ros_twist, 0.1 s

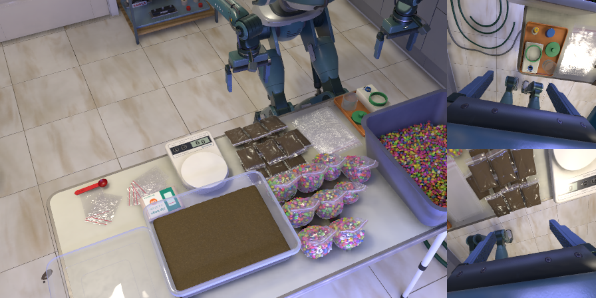R 435 -407 198, 0 0 -100, 0 -100 0, 110. L 471 87 217, 0 0 -100, 0 -100 0, 110. Base. Camera 1519 -841 1233, -62 20 -76, 33 95 -2

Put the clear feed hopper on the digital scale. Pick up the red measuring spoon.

right_twist: {linear: {x: 0.000, y: 0.000, z: 0.000}, angular: {x: 0.00, y: 0.00, z: 0.00}}
right_gripper: {position: 0.110}
left_twist: {linear: {x: 0.000, y: 0.000, z: 0.000}, angular: {x: 0.00, y: 0.00, z: 0.00}}
left_gripper: {position: 0.110}
cmd_vel: {linear: {x: 0.058, y: -0.164}, angular: {z: 0.02}}
